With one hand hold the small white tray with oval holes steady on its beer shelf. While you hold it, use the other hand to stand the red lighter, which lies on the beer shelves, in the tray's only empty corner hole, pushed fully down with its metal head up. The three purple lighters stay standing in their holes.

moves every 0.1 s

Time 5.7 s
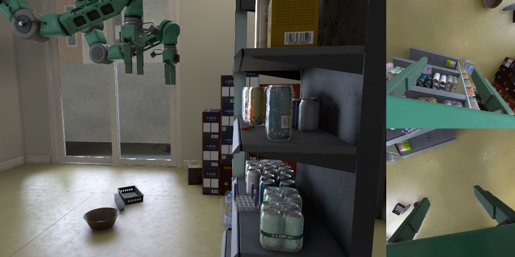C508 R450492501500600500485500401104e359450515 L473500600500600500515500599104e385461627

R500500500500500500460 L500500500500500500460
R501500496498498499460 L501498498501502499460
R504501490496495499460 L503495495501506498460
R508502479491490497500 L507489490503513496500
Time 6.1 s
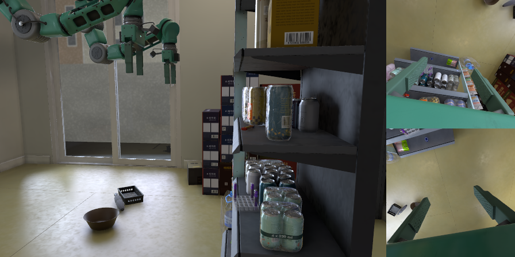C508 R451492498501600496490496401100e359450515 L473499599502600501520499598103e385461627

R513502468485485495500 L512482484505520495500
R517501459480480494460 L516476478508526493460
R520499453477476494460 L518473474510531492462
R523494452475475494465 L519471472511533492500
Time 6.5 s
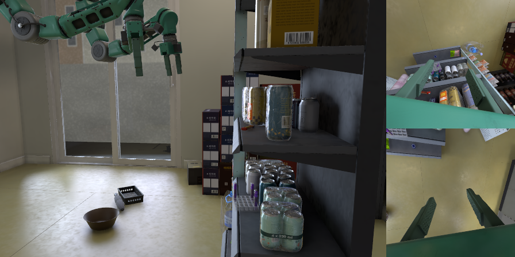C508 R458493481514595470518468407066e358452515 L480489590515598510555484582069e389459622

R524491454475475495500 L519470472512533493500
R527487459474475496500 L519469473514532494500
R528484463474476496500 L519469473515532494500
R528481469474476497500 L519469472516532495500
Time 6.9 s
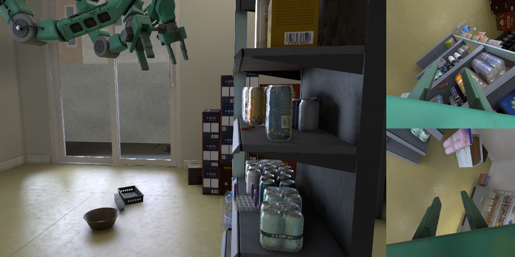C508 R467488466530581449541441431044e356453515 L487478580528594518581467549054e395455614

R527479473474476498500 L518470472517531496500
R527478478473477499500 L519469472519530497500
R526477482473478499500 L519469472520530498500
R525476488473477500500 L519468472521529498500
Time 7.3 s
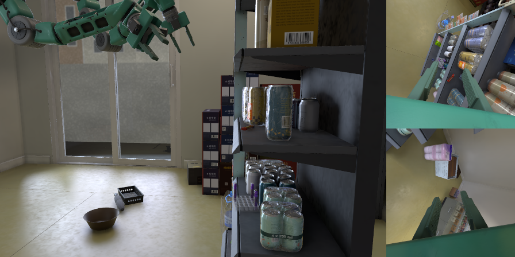C508 R478479457550559436557422473044e354455515 L494465568542587527590456500054e400449605

R525474492473478500500 L518469472522528498500
R525473497472479500500 L518469472523527499500
R525472502471479499500 L518469472524527500500
R524472508471480499500 L518468473525525501500
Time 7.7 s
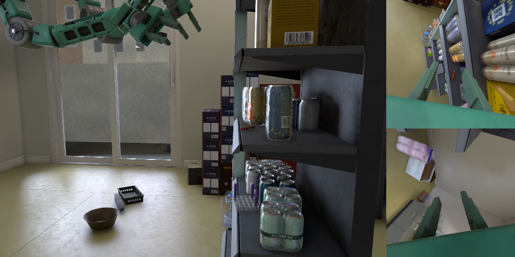C508 R490467455572530437558423529044e353456515 L503451555557574535578466447054e404441595

R522475512471480500500 L517468472526524502500
R521475517471481500500 L517469473526522502500
R518477520471481499500 L515472476523520501500
R515479525470481498500 L511479482519515501500
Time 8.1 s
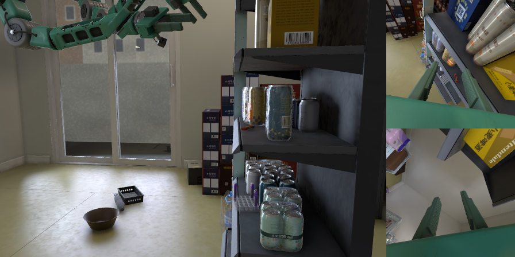C508 R498457462587507451544445571044e351457516 L509438544567562541557492418054e407431586

R512480529470482498500 L508486487513510501500
R511482534469482497500 L505492493507505501500
R509486537469482497500 L502497498502502500500
R506492540468481498500
